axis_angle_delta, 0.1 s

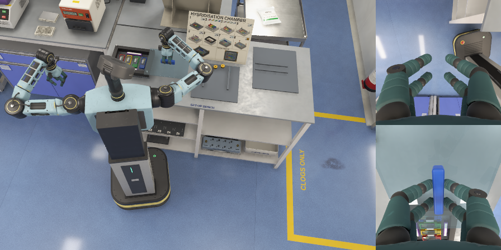R 462 -276 124, -1 -1 -100, -97 26 1, 11, tips 19 -14 130, 19 14 130, -19 14 130, -19 -13 130. L 337 370 160, 0 0 -100, -26 -97 0, 21, tips 19 19 131, 19 -19 131, -19 -19 131, -19 18 131. Base. Camera -847 -199 1660, 48 -8 -88, -12 -99 3

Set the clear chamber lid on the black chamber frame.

right position: 2.5 5.9 0.2; rotation: 0.68 -0.73 0.06 0.4; gripper: 0.0; thumb: 0.0 2.1 -1.1; index: 0.0 -3.3 -2.1; middle: 0.0 -3.4 -2.3; ring: 0.0 3.3 -2.1
left position: 0.0 0.0 0.0; rotation: -0.94 -0.34 0.07 0.1; gripper: 2.1; thumb: 0.0 0.0 0.0; index: 0.0 0.0 0.1; middle: 0.0 0.0 0.0; ring: 0.0 0.0 0.0
base: 0.0 0.0 0.0
